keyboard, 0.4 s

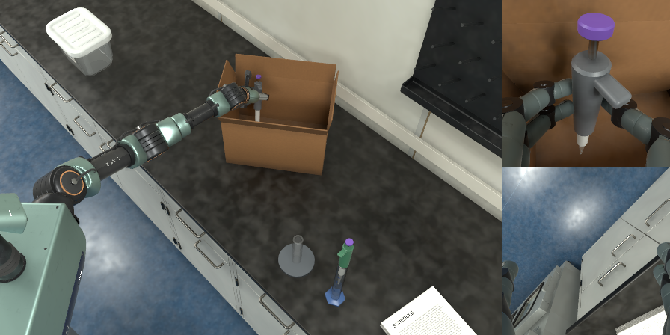R 58 1330 179, 0 100 0, 4 0 100, 126, tips 0 -75 146, 12 74 147, -12 74 147. L -31 1388 1280, 32 67 67, 92 -8 -37, 22, tips 0 21 145, 12 -18 146, -12 -18 146. Camera 1594, -3 82 57, 100 4 0

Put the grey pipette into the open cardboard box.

L> a1 r2 s2 z2 thumb 0 10 4 index 0 -9 2 middle 0 -9 3
